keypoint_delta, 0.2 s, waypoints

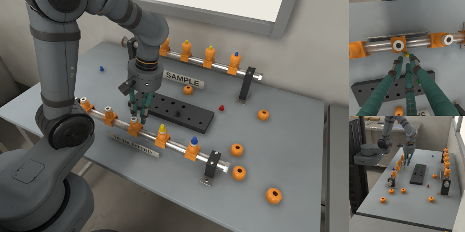R -113 540 526, -19 98 -7, -97 -20 -17, 23. Base. Camera 600, 0 71 70, 100 -1 0

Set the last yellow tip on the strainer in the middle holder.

R496515496 B500501500
